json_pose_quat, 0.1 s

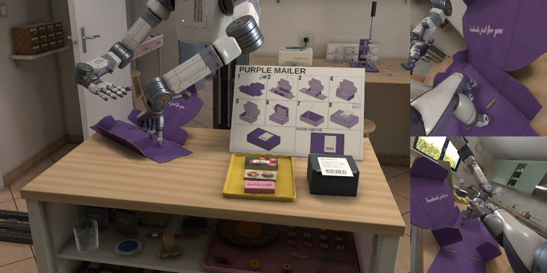R 512 -8 92, -14 54 -83, 17 84 52, 43, tips 75 90 78, 27 143 97, 4 154 102, -18 145 98, -40 122 86. L 499 196 17, 1 0 -100, 31 95 0, 43, tips 15 -8 124, 16 -90 125, 6 -43 73, -10 -41 64, -21 -39 59. Base. Camera 1350 1331 541, -65 -68 -34, -72 70 -1
{"right": {"position": [0.512, -0.008, 0.092], "rotation": [0.090, -0.061, -0.955, -0.276], "gripper": 0.043, "thumb": [0.075, 0.090, 0.078], "index": [0.027, 0.143, 0.097], "middle": [0.004, 0.154, 0.102], "ring": [-0.018, 0.145, 0.098], "little": [-0.040, 0.122, 0.086]}, "left": {"position": [0.499, 0.196, 0.017], "rotation": [0.003, 0.159, 0.987, 0.001], "gripper": 0.043, "thumb": [0.015, -0.008, 0.124], "index": [0.016, -0.090, 0.125], "middle": [0.006, -0.043, 0.073], "ring": [-0.010, -0.041, 0.064], "little": [-0.021, -0.039, 0.059]}, "base": [0.000, 0.000, 0.000]}

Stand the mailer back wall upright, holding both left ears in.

{"right": {"position": [0.514, -0.007, 0.091], "rotation": [0.091, -0.062, -0.955, -0.276], "gripper": 0.063, "thumb": [0.091, 0.067, 0.086], "middle": [0.004, 0.153, 0.101], "little": [-0.040, 0.123, 0.085]}, "left": {"position": [0.498, 0.200, 0.003], "rotation": [0.001, 0.157, 0.988, 0.009], "gripper": 0.048, "thumb": [0.015, -0.004, 0.124], "index": [0.015, -0.090, 0.125]}}
